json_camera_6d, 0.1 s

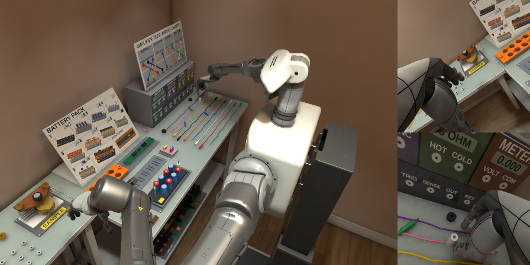R 16 -245 1852, -17 85 50, -74 -45 50, 17, tips 15 27 134, 17 74 136, 7 47 80, -11 44 71. L -315 264 874, -6 78 62, 89 33 -33, 104, tips 9 10 133, 25 -112 135, 7 -113 135, -11 -113 131. Base. Camera 1013, 5 -78 -62
{"right": {"position": [0.016, -0.245, 1.852], "rotation": [-0.650, 0.290, -0.703, -0.741, -0.447, 0.501], "gripper": 0.017, "thumb": [0.015, 0.027, 0.134], "index": [0.017, 0.074, 0.136], "middle": [0.007, 0.047, 0.080], "ring": [-0.011, 0.044, 0.071]}, "left": {"position": [-0.315, 0.264, 0.874], "rotation": [0.460, -0.529, 0.713, 0.886, 0.325, -0.330], "gripper": 0.104, "thumb": [0.009, 0.010, 0.133], "index": [0.025, -0.112, 0.135], "middle": [0.007, -0.113, 0.135], "ring": [-0.011, -0.113, 0.131]}, "base": [0.000, 0.000, 0.000]}

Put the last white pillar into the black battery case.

{"right": {"position": [0.015, -0.245, 1.852], "rotation": [-0.650, 0.290, -0.703, -0.741, -0.446, 0.501], "gripper": 0.017, "thumb": [0.015, 0.027, 0.135], "index": [0.016, 0.074, 0.136], "middle": [0.007, 0.047, 0.079], "ring": [-0.011, 0.044, 0.071]}, "left": {"position": [-0.315, 0.264, 0.875], "rotation": [0.460, -0.530, 0.712, 0.886, 0.326, -0.330], "gripper": 0.104, "thumb": [0.009, 0.010, 0.133], "index": [0.025, -0.112, 0.135], "middle": [0.007, -0.113, 0.135], "ring": [-0.011, -0.113, 0.131]}, "base": [0.000, 0.000, 0.001]}
